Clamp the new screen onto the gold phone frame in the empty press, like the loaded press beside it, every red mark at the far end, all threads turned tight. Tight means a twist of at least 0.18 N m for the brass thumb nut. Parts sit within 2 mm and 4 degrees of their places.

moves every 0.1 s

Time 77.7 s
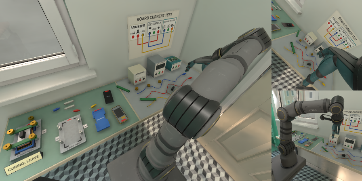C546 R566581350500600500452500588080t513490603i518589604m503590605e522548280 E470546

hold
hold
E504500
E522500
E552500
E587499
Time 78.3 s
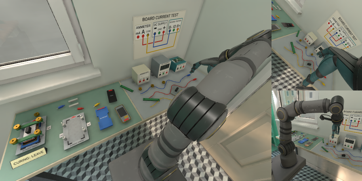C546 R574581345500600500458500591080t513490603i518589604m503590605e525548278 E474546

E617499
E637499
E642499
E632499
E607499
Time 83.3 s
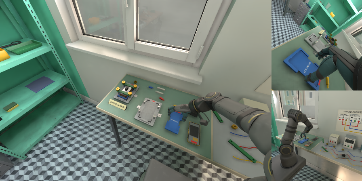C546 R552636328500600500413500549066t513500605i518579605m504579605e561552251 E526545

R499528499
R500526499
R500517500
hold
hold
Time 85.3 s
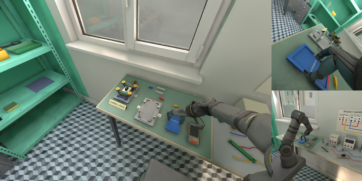C546 R551644328500600500413500549051t513506605i518569605m504570605e566554253 E526545

R501480500i500494500m500496500
R501464500
R498452501500499500500t501509500m500497500
R485452508
R468462517
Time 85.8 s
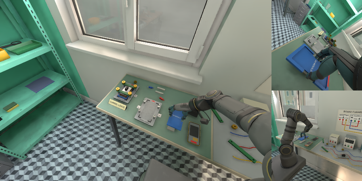C546 R550631329500600500413500549050t513506605i518568606m504569606e558551250 E526545

R453477525500499501500
R445489529500499501500
R441496531
R441500531500498500500
R445509528
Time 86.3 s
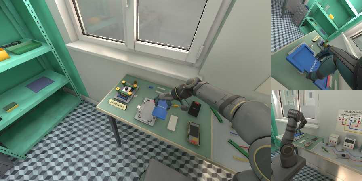C546 R529625340500600499412500547050t513506605i518568606m504569606e558553257 E526545

R453518524
R469525516
R484526509
R495519503
hold
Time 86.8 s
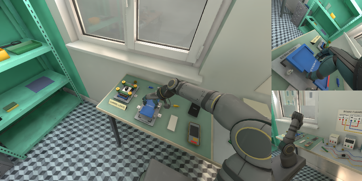C546 R516633347500600499411500546050t513506605i518568606m504569606e559558267 E526545

hold
hold
hold
R500505501
R499512501
R499518501
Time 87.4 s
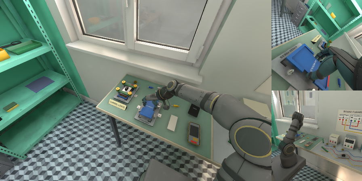C546 R516636347500600500411500546050t513506605i518568606m504569606e560558268 E526545

R500519500
R501516500
R501513500
hold
hold
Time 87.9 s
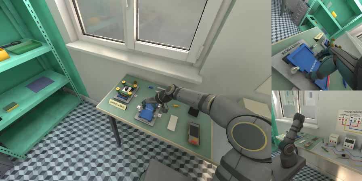C546 R516642347500600500411500546050t513506605i518568606m504569606e561561271 E526545

hold
Rt501507500i499495500m500498500
Rt500502500i500498500m500499500
Rt500499500i500501500m500501500
Rt500499500i500501500m500502500
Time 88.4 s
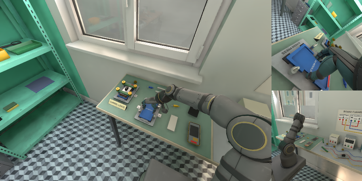C546 R516642347500600500411500546051t513505605i518569606m504569605e561561271 E526545

Rt500498500i500502500m500503500
Rt500498500i500503500m500503500
Rt500497500i500504500m500504500
Rt500499500i500504500m500504500
Rt500501500i500502500
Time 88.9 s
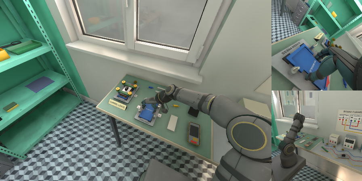C546 R516642347500600500411500546058t513502605i518573606m503573605e561561271 E526545

Rt500501500
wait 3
R501500500e489496498
Re481493498
Ri500499500e475492497
Re475493498
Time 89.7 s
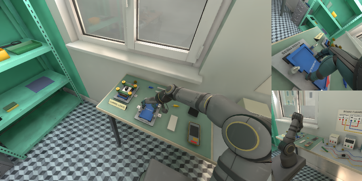C546 R516642347500600500411500546059t513503605i518574606m503575605e557559271 E526545

Rm500500501e476494498
Re477495498
Rm500499501e477496498
R501497500t500497500i500506500m500505500e479496497
R500482500t500494500i500509500m500510500e484494491
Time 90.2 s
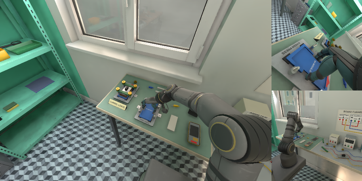C546 R516642347500600500411500546059t513502605i518574606m504575606e547557270 E526545

R502466499500503500500t500494500m500510499e489490483
R509452495501513500500m500504499
R518451489500525500500
R527464483500539500500
R534480479500550500500m500499500
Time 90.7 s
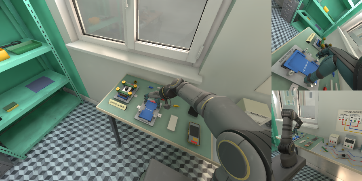C546 R520626344500600500424500565073t513496605i518582606m504583605e543551257 E526545

R538493476500556500500
R539498475500559500500
R538500476500558500500
R537500478500556500500
R538502478500556500500
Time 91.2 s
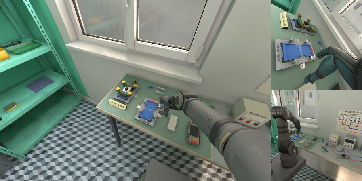C546 R535625334500600499495501600073t513496605i518582606m504582605e541547236 E526545

R539503477500557500500
R540506476500559499500
R541507476500560499500
R541509477500561499500
R541510477500561499500
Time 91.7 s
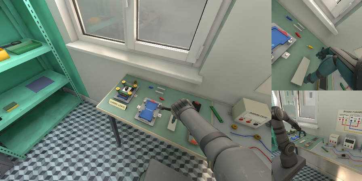C546 R551627324499600500570501571073t513496605i518582606m504582605e534548232 E526545

R541511476500561499500
R540511476499560499500
R540511476499559500500
R538511476499558500500
R533510479499550500500
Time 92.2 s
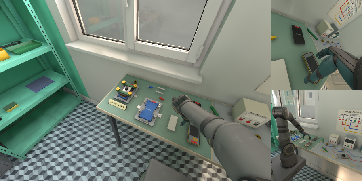C546 R567632314499600500600501494073t513496605i518582606m504582605e541548243 E526545

R526508484499539499500
R516505490499524499500
hold
hold
R501500500
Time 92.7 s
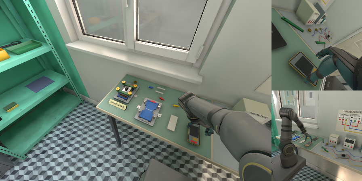C546 R573634309500600500591500459073t513496605i518582606m504582605e547549249 E526545

hold
hold
R500512500
R500523500
R500529500
R500526500
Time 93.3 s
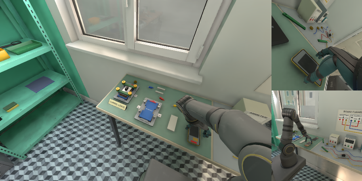C546 R573641310500600499591500459073t513496605i518582606m504582605e549550252 E526545

R500517500
hold
hold
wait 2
R501500500t500504500i500497499m500495500
hold
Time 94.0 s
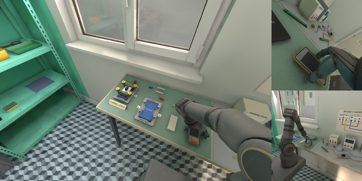C546 R573644310500600500591500459071t513497605i518581606m504581605e551551255 E526545

Rt500504500i500497500m500495501
Rt500504500i500495500m500495500
Rt500504500i500494500m500495500
Rt500504500m500495500
Rt500504500i500495500m500495500
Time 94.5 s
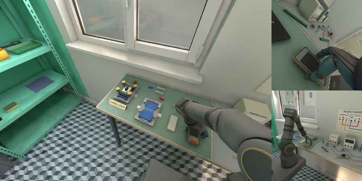C546 R573644310500600500591500459058t513503605i518574605m504574605e551551255 E526545

Rt500499500i500495500m500498500
Rt499500500i500499500m500499500
Rt500507500i500497500m500499500
Rt500514500i500494500m500497499
Rt501516500i500492500m500496499
R500494500t501514500m500495499
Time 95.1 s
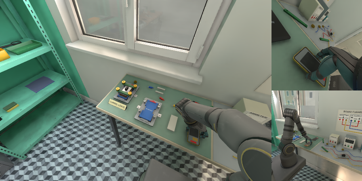C546 R573644310500600500591500459055t513505605i518572605m504572605e551551255 E526545

R500485500t501514499i500490499m500494499
R498476502501491500500
R493471505501475500500
R488472508500460500500
R483478510500450500500
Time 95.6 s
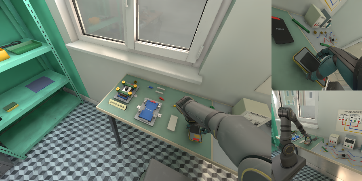C546 R571636311500600500598500480054t513504605i518571605m504572605e543548246 E526545

R481484512500446500500
R481489513500445500500
R480491513500444500500
R479491514500444500500
R478491514500444500500
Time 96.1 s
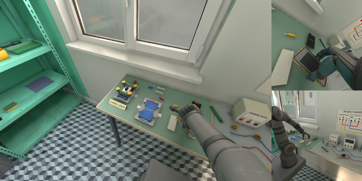C546 R563631316500600500584500555054t513504605i518571605m504572605e532549230 E526545

R478491515501444500500
R477491516501444500500
R476491517501444500500
R475492518500445499500
R473493519500444499500
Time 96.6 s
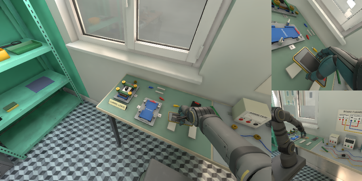C546 R552627323499600500519500598054t513504605i518571605m504572605e542548226 E526545

R471494520500444499500
R467494522501444500500
R462495525501444501500
R457495529501444501500
R450496533501447500500
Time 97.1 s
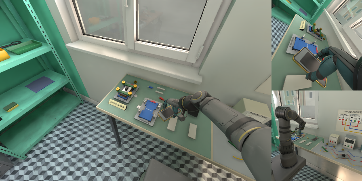C546 R538625332500600499444501583054t513504605i518571605m504572605e546548241 E526545

R445498536502453500500
R445508535501464501500
R452524530501477501500
R466535521500488501500
R481537511
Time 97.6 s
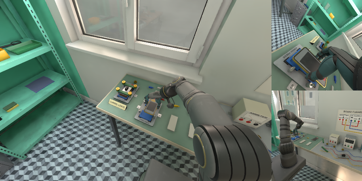C546 R518630346500600500412500547054t513504605i518571605m504572605e533554264 E526545

R493529504
R499517501
hold
hold
Rt502515500i499492500m500495500
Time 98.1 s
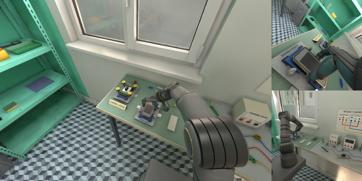C546 R516638347500600500411500546054t513504605i518571605m504572605e532557268 E526545

hold
R501500500
R501504500
R501508500
R501510500
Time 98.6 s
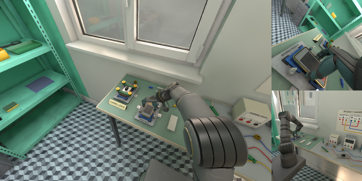C546 R516639347500600500411500546054t514505605i517572605m504572605e532557269 E526545

R501509500t500514499i500490499
R501506500
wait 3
Rt500511500i500494500m500496500
Rt500504500i500498500m500499500
Rt500499500i500501500m500501500
Rt500499500i500501500m500501500
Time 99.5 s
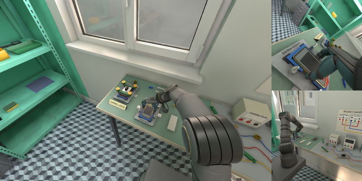C546 R516642347500600500411500546057t514503605i518573605m504573605e531558270 E526545

R501500500t500498500i500502500m500502500
Rt500498500i500502500m500503500
Rt500496500i500504500m500504500
Rt500497500i500505500m500505500
Rt500499500
Rt499501500
hold
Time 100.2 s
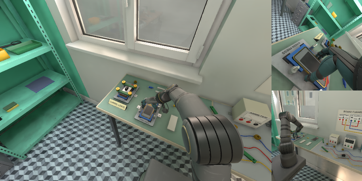C546 R516642347500600500411500546066t513500605i518579605m503579605e531558270 E526545

hold
R501483500t500499500i500501500m500501500
R503467500
R513453500
R528451501500501500500
R548464502500503500500
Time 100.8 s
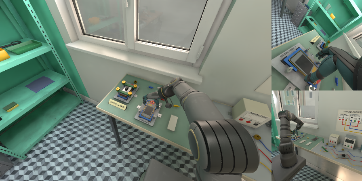C546 R519630347500600500411500546068t513499605i518579605m503580605e534555266 E526545

R564480503500504500500
R574494503500504500500
R577500503500504500500e514508517
R577504503500504500500e515512522
R577508503500505500500e517515525
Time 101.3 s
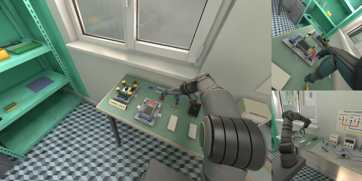C546 R547625348500600500414500551068t513499605i518579605m503580605e540556269 E526545

R577513503500505500500
R576517503500505500500
R575519503500504500500
R571519503500504500500
R560516502500504500500
